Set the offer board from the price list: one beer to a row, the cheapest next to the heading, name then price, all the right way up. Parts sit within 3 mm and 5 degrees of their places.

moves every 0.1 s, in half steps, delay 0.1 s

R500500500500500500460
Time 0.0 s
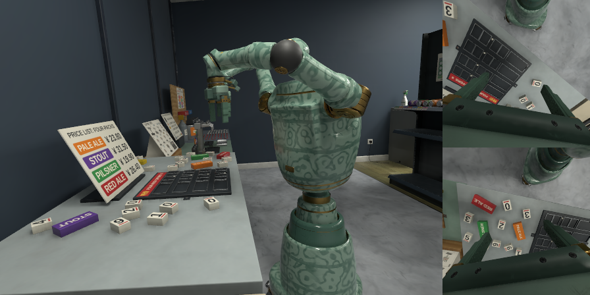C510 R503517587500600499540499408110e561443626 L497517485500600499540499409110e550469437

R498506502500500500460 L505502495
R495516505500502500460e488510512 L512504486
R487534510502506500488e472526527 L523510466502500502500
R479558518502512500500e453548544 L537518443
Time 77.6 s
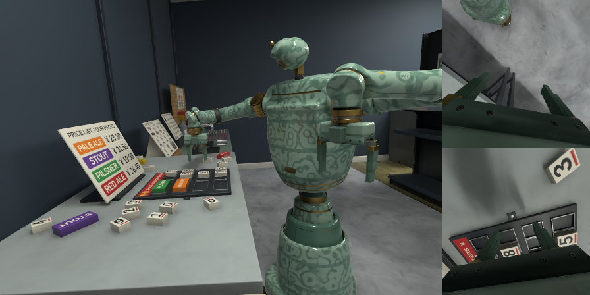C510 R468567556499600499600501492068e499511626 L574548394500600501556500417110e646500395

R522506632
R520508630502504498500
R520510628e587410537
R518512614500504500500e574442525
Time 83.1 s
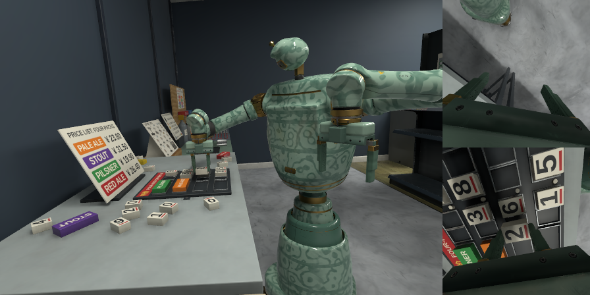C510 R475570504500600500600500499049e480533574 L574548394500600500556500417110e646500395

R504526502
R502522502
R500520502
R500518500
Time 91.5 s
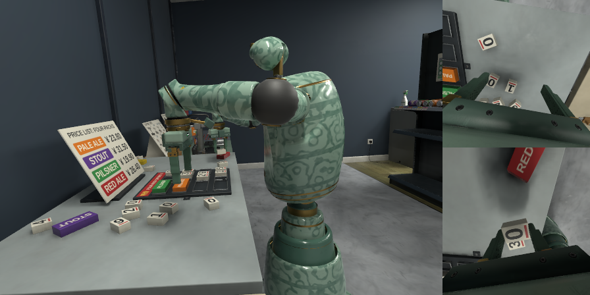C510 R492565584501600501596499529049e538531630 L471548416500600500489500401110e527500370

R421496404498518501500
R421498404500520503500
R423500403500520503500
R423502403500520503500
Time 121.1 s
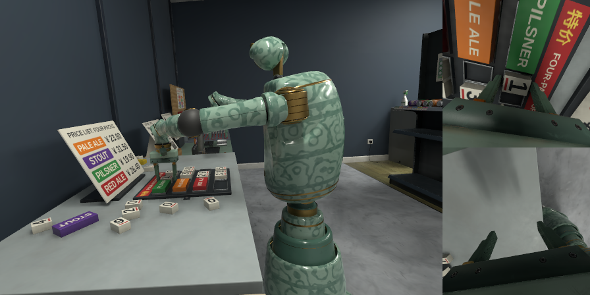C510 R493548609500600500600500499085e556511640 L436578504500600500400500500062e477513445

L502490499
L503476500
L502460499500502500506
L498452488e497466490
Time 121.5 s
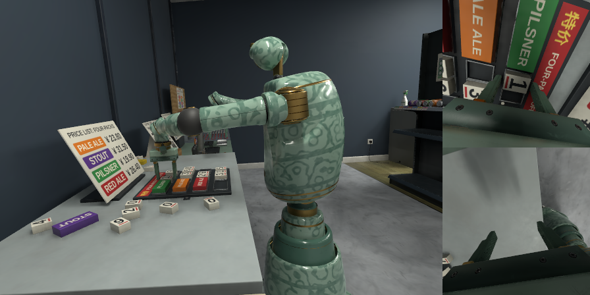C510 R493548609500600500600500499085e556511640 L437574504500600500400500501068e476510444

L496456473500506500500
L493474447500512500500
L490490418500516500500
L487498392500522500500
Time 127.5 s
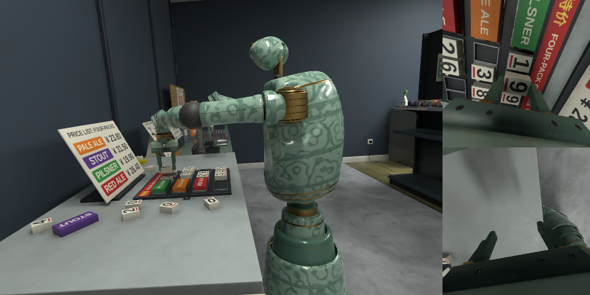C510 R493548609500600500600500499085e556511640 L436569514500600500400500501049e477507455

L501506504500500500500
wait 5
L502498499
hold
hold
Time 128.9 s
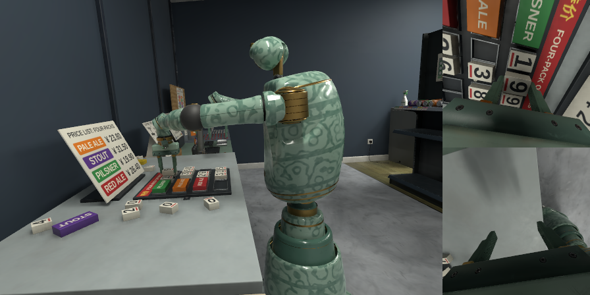C510 R493548609500600500600500499085e556511640 L437573515500600500400500501049e478510456

L500520500
L500518500
L502514499
L502512499
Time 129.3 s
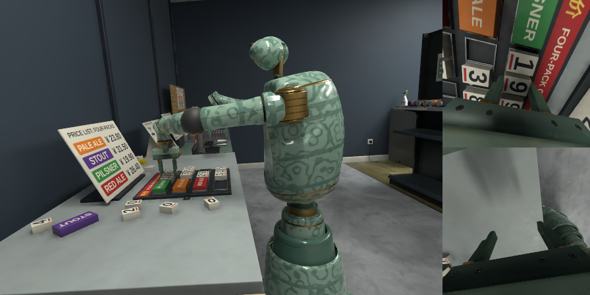C510 R493548609500600500600500499085e556511640 L437577515500600500400500501049e478512456

hold
L502502499
L502500499500500500500
hold
L502500499500500500513
hold
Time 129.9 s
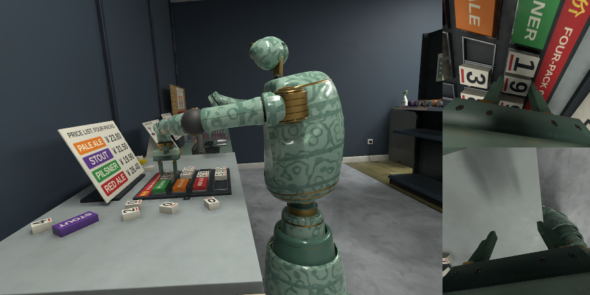C510 R493548609500600500600500499085e556511640 L437578515500600500400500501049e478513456

L502498499
L503494500
L501490502
L500476500
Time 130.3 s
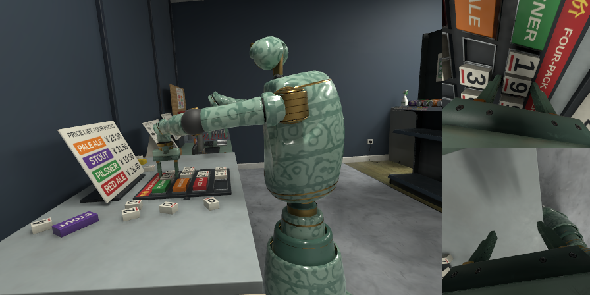C510 R493548609500600500600500499085e556511640 L437577515500600500400500501062e478512456

L500460497500500500506
L499452486500498500500
L497456471500496500500
L492472442500490500500
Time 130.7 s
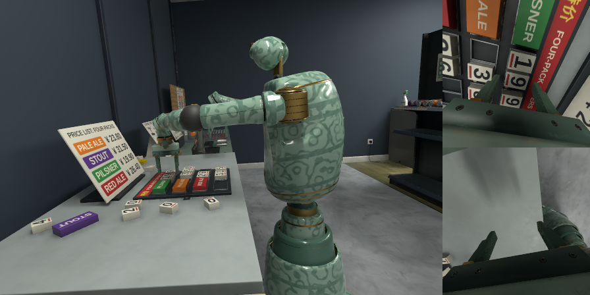C510 R493548609500600500600500499085e556511640 L436570513500600500400500500068e477507452

L487490412500486500500e493484423
L483500385500482500500
L479498367500480500500
L480500359499478498500
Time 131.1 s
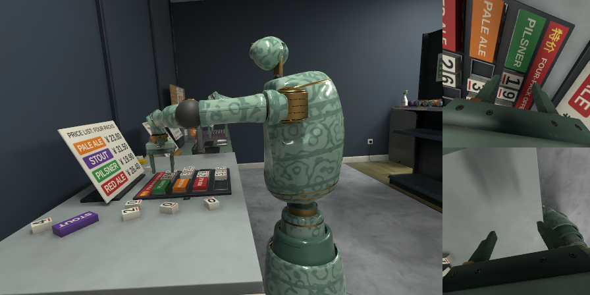C510 R493548609500600500600500499085e556511640 L434568494499600500401499489068e477505433

L479500357499476498500
L480504359499476498500
L480506359500476500500
L480508359500478500500
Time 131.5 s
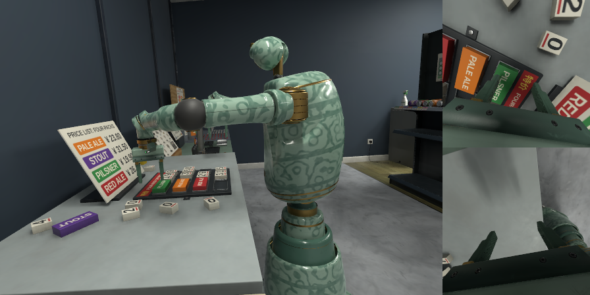C510 R493548609500600500600500499085e556511640 L429568465500600500404500473068e482506413

L480510362500478500500
L481512376499480498500e526502450
L486516398499484498500e521502465
L490516431498488501500
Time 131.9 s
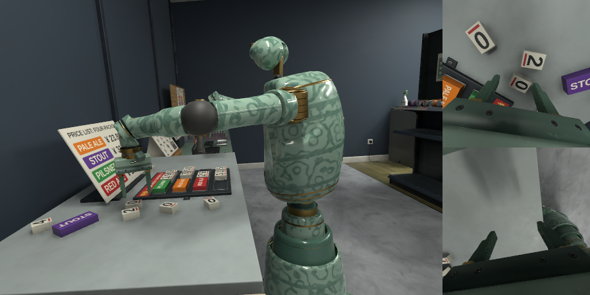C510 R493548608500600500600500499085e556511640 L425571438500600500409501459068e488507402

L494516458
L498512481
hold
L501500502500498500500
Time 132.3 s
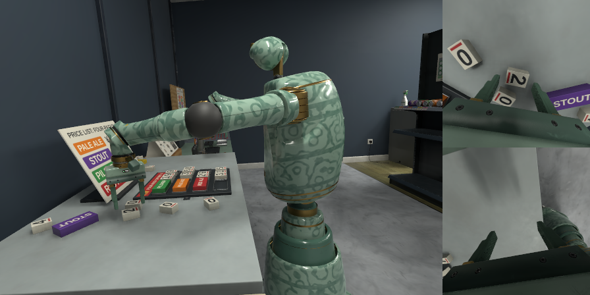C510 R493548608500600500600500499085e556511640 L424574430500600500411500455068e489508400

L501500502
L500500500500500500500
hold
hold
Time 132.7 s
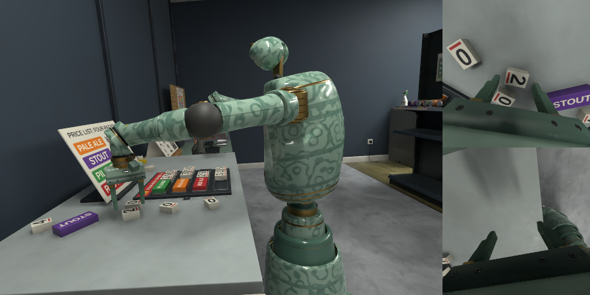C510 R493548609500600500600500499085e556511640 L424574430500600500411500455068e489508400

L503498500
hold
hold
L500508500
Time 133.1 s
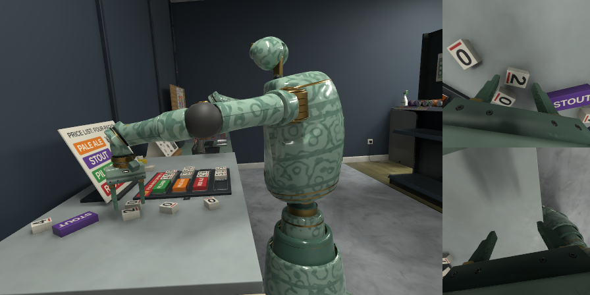C510 R493548609500600500600500499085e556511640 L424574430500600500411500455068e489508400

L500516500
L500524500
L500526500
L502522499
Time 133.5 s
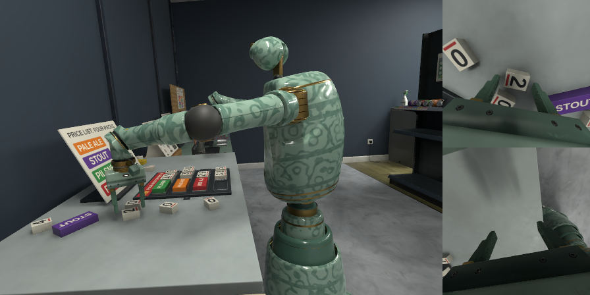C510 R493548609500600500600500499085e556511640 L424578430500600500411500455068e489511401

L502516499
L502510499
hold
L500498500
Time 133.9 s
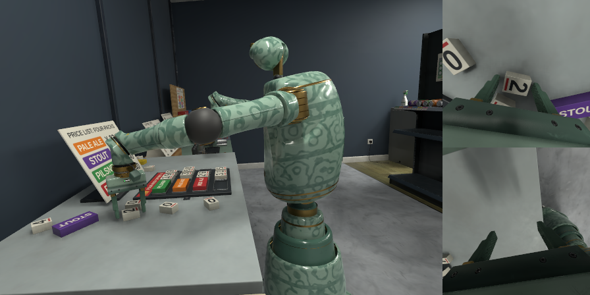C510 R493548609500600500600500499085e556511640 L424581430500600500411500455068e489512401

L500498500500500500467
hold
hold
hold
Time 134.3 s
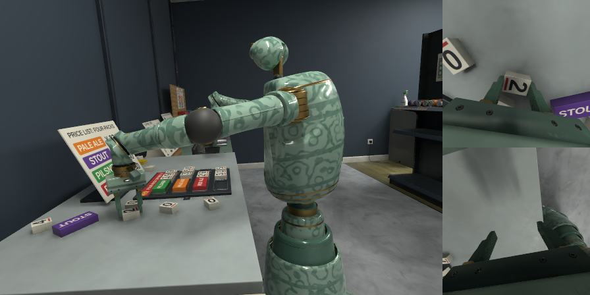C510 R493548609500600500600500499085e556511640 L424581430500600500411500455049e489512401

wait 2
L503474500
L501448502
L506440511500502500500
L513448525500506500500
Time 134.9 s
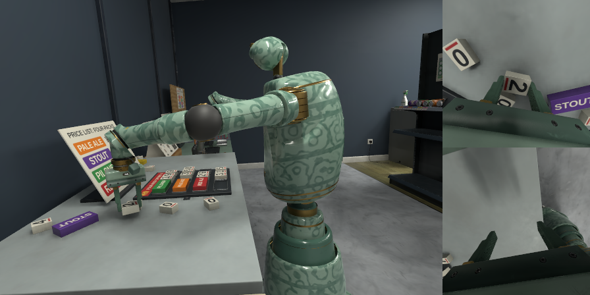C510 R493548608500600500600500499085e556511640 L425573431500600500410500455049e489508400

L523458551500510500500
L532466574499514498500
L544478601499518498500
L551488616502520499500e480484532
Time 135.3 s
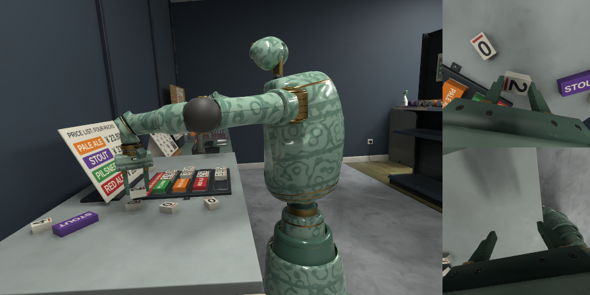C510 R493548608500600500600500499085e556511640 L431566445500600499407499464049e488504402

L555494623502522499500
L555496623502522499500
L555498623502524499500
L555500623502524499500
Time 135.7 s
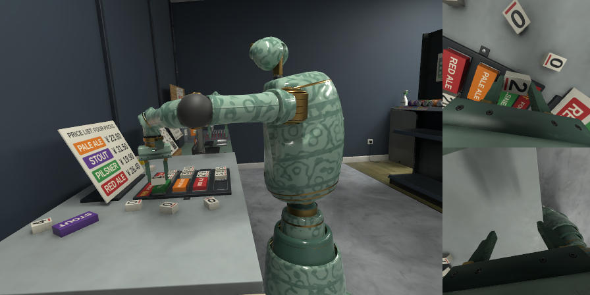C510 R493548609500600500600500499085e556511640 L442565471500600500402500480049e483502412

L555502623500522500500
L554506619500522500500
L548510606500520500500
L541514588503516500500
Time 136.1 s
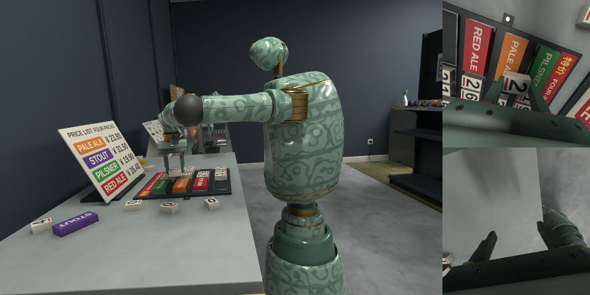C510 R493548609500600500600500499085e556511640 L452566495500600499400500495049e478503429

L528516560503510500500
L516516536502506499500
L507512515
hold
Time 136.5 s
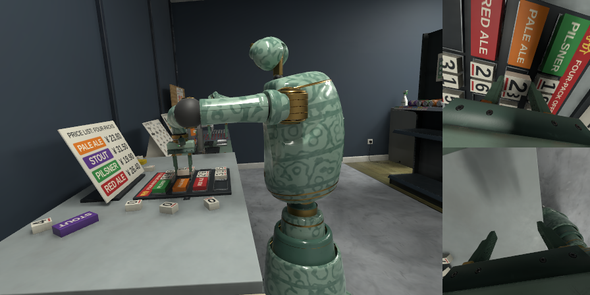C510 R493548609500600500600500499085e556511640 L456570504501600500400501501049e477505436

hold
L502500499
hold
L500500500
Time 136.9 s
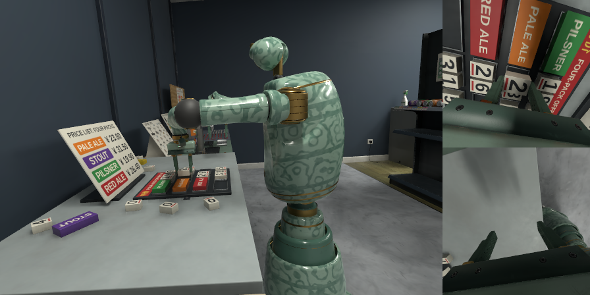C510 R493548609500600500600500499085e556511640 L456570504501600500400501500049e477505436

hold
hold
L502508499
L500518497
L499522498
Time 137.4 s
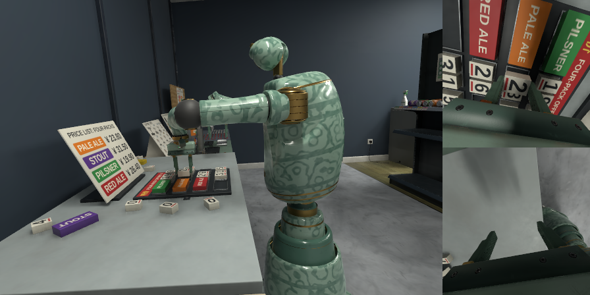C510 R493548609500600500600500499085e556511640 L456572504501600500400501500049e477506436

L500522500
L501520502
L503518500
L500514500
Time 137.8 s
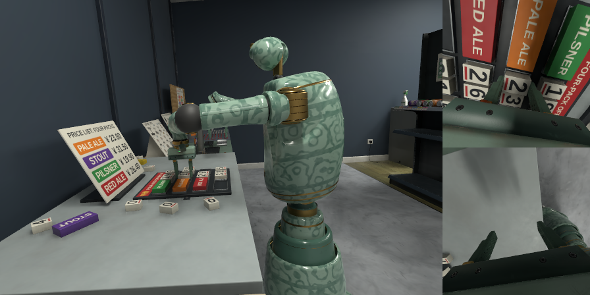C510 R493548609500600500600500499085e556511640 L456576504501600500400501500049e477509436

L500510500
L500506500
hold
hold
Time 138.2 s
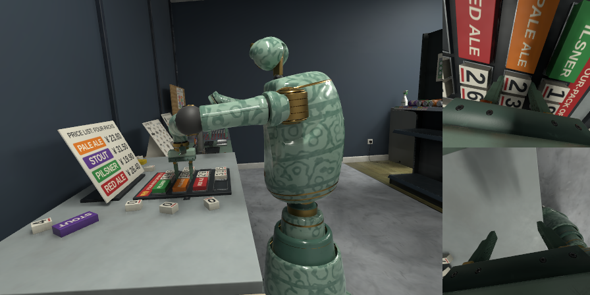C510 R493548609500600500600500499085e556511640 L456578504500600500400500501049e477510436

L502500499500500500513
hold
L500496500
L500490500
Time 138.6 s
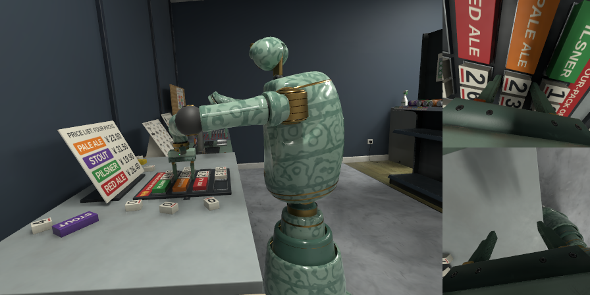C510 R493548609500600500600500499085e556511640 L456578504500600500400500500062e477510436

L500474500
L502460496500502500506
L500454487
L500458472500504500500
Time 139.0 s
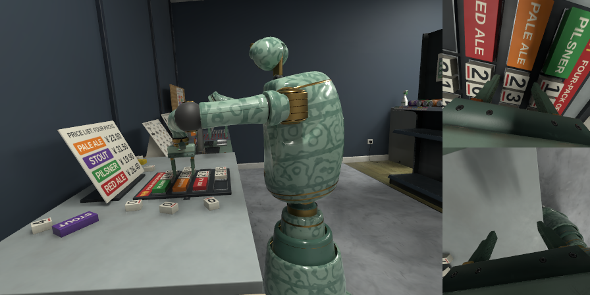C510 R493548609500600500600500499085e556511640 L456571503500600500400500501068e477506435

L498474444500510500500
L497490417500514500500
L495498390500518500500
L494500373498522501500
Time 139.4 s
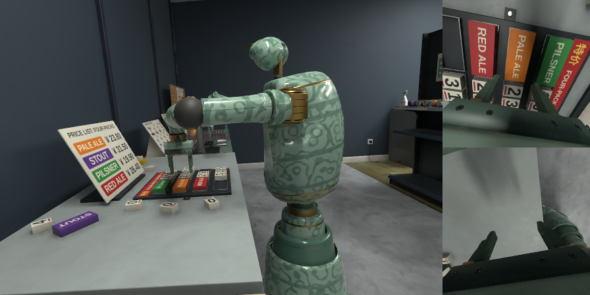C510 R493548609500600500600500499085e556511640 L455568487500600500401500510068e480505420

L493502366498524501500
L495506364500524500500
L495508364499522498500
L495510367497522500500
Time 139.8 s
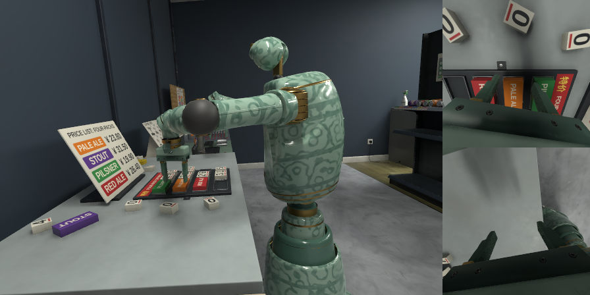C510 R493548609500600500600500499085e556511640 L454568460500600501404500527068e491507398

L496514382497520500500
L497516402500516500500
L497518433500512500500
L498516460
